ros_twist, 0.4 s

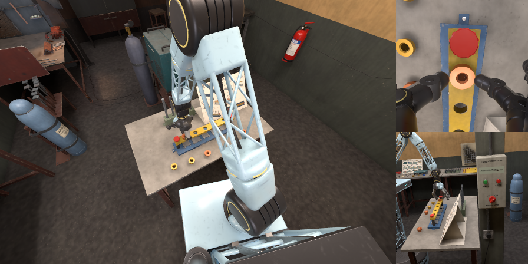R 557 166 138, 0 1 -100, 96 29 0, 38, tips 0 -32 175, 30 98 176, 0 30 178, -30 94 176. Camera 12 189 928, 57 -12 -82, -20 -98 0

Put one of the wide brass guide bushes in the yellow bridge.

twist: {linear: {x: -0.132, y: 0.086, z: 0.092}, angular: {x: -0.01, y: -0.01, z: 0.12}}
gripper: {position: 0.067}
thumb: {thumb_x: 0.000, thumb_y: -0.040, thumb_z: 0.000}
index: {index_x: 0.000, index_y: 0.043, index_z: -0.026}
middle: {middle_x: 0.000, middle_y: 0.044, middle_z: 0.002}
ring: {ring_x: 0.000, ring_y: 0.050, ring_z: -0.029}
